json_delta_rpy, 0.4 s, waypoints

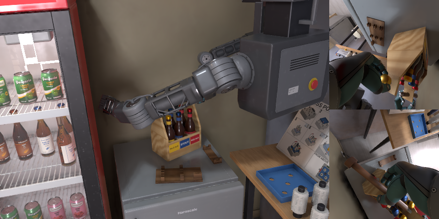R 538 6 273, 55 34 -76, -80 -6 -60, 35, tips 15 21 124, 24 72 125, 6 72 125, -10 40 66. L 516 296 268, 8 -100 0, 72 6 69, 23, tips 14 -26 125, 23 -65 125, 6 -65 125, -10 -43 56. Base. Camera -693 882 843, 81 -44 -39, -50 -86 -6

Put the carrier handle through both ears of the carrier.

{"right": {"position": {"x": -24.9, "y": -5.8, "z": 41.5}, "rotation": {"roll": 2.6, "pitch": 1.4, "yaw": 1.1}, "thumb": {"thumb_x": -0.3, "thumb_y": -0.3, "thumb_z": 0.0}, "index": {"index_x": 0.0, "index_y": 0.5, "index_z": -0.1}, "middle": {"middle_x": 0.0, "middle_y": 0.3, "middle_z": -0.4}, "ring": {"ring_x": 0.0, "ring_y": 0.0, "ring_z": -0.4}}, "left": {"position": {"x": 0.2, "y": -0.2, "z": 0.2}, "grip": 0.08, "thumb": {"thumb_x": 1.6, "thumb_y": -21.0, "thumb_z": -6.0}, "index": {"index_x": -1.7, "index_y": 11.2, "index_z": -3.9}, "middle": {"middle_x": 0.5, "middle_y": 9.3, "middle_z": -3.7}, "ring": {"ring_x": 0.0, "ring_y": 0.7, "ring_z": 0.5}}}
